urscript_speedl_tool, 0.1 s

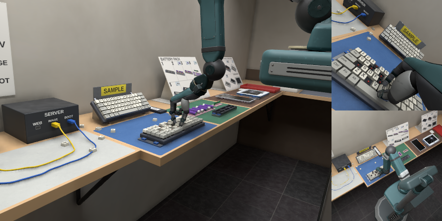R 61 267 874, -3 100 -4, -79 0 61, 4, tips 15 33 125, 16 60 126, 6 44 72. Camera 1138, 1 25 97, 100 -6 0

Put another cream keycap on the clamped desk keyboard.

speedl(in_tool([0.000, 0.000, 0.000, 0.00, 0.00, 0.00]), a=5)
rq_move(255)
set_thumb([0.000, 0.000, 0.000])
set_index([0.000, 0.000, 0.000])
set_middle([0.000, 0.000, 0.000])
